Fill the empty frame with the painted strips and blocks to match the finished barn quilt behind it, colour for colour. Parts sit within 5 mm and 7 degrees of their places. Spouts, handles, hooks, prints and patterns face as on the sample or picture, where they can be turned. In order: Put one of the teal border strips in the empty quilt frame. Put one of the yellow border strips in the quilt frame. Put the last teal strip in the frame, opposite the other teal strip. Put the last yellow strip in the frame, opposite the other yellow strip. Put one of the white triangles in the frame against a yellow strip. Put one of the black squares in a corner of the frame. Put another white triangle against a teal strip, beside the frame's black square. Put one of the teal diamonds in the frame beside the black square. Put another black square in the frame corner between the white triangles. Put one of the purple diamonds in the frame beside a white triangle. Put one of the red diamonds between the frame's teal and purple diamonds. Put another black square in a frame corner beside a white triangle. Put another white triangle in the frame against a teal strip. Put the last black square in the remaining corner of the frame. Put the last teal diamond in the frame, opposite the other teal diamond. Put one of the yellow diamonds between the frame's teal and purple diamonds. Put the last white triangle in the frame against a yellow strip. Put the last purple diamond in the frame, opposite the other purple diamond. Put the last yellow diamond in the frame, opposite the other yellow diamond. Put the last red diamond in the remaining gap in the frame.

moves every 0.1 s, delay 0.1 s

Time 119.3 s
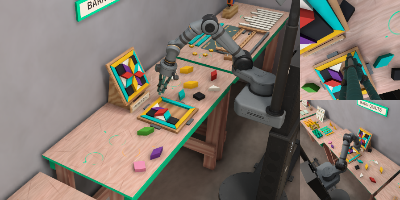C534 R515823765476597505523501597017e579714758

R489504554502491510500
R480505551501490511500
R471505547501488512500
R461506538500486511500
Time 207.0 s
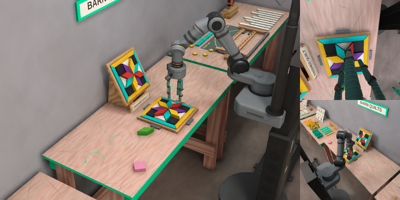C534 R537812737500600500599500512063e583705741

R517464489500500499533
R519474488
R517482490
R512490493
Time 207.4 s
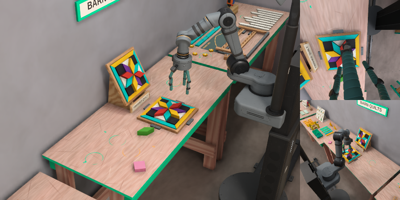C534 R544798733500600500599501512098e595699740

R508494495
hold
hold
hold
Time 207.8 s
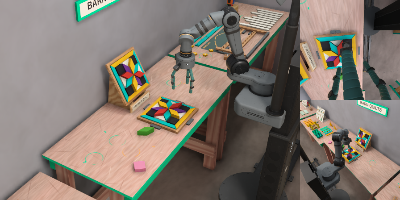C534 R546796731500600500599500512100e599697739

hold
hold
hold
hold
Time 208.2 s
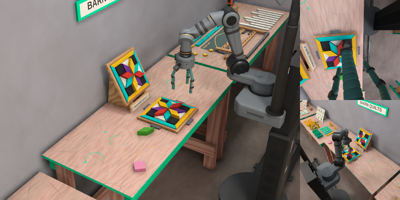C534 R546796731500600500599500512100e599697739

hold
hold
hold
hold
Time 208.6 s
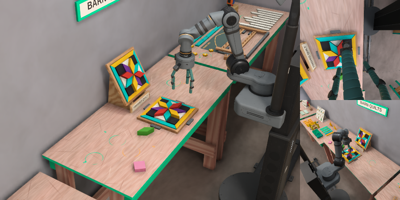C534 R546796731500600500599500512100e599697739

done
